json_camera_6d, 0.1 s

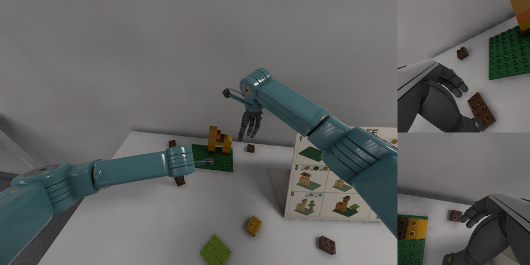R 182 10 612, -20 89 41, 67 -18 72, 62, tips 15 8 124, 21 86 126, 4 86 126. L -79 148 590, 0 75 67, 45 60 -67, 53, tips 15 -13 124, 21 -81 125, 4 -81 125. Base. Head 2 42. Camera 549, 0 -74 -67
{"right": {"position": [0.182, 0.010, 0.612], "rotation": [-0.715, -0.417, 0.561, 0.671, -0.181, 0.719], "gripper": 0.062, "thumb": [0.015, 0.008, 0.124], "index": [0.021, 0.086, 0.126], "middle": [0.004, 0.086, 0.126]}, "left": {"position": [-0.079, 0.148, 0.590], "rotation": [0.894, -0.297, 0.335, 0.447, 0.597, -0.666], "gripper": 0.053, "thumb": [0.015, -0.013, 0.124], "index": [0.021, -0.081, 0.125], "middle": [0.004, -0.081, 0.125]}, "base": [0.000, 0.000, 0.000], "head": [0.036, 0.731]}

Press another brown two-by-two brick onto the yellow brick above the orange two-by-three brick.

{"right": {"position": [0.187, 0.014, 0.622], "rotation": [-0.602, -0.487, 0.632, 0.774, -0.161, 0.613], "gripper": 0.062, "thumb": [0.015, 0.008, 0.124], "index": [0.021, 0.085, 0.126], "middle": [0.004, 0.086, 0.126]}, "left": {"position": [-0.079, 0.148, 0.590], "rotation": [0.894, -0.297, 0.335, 0.447, 0.597, -0.666], "gripper": 0.053, "thumb": [0.015, -0.013, 0.124], "index": [0.021, -0.081, 0.125], "middle": [0.004, -0.080, 0.125]}, "base": [0.000, 0.000, 0.000], "head": [0.037, 0.731]}
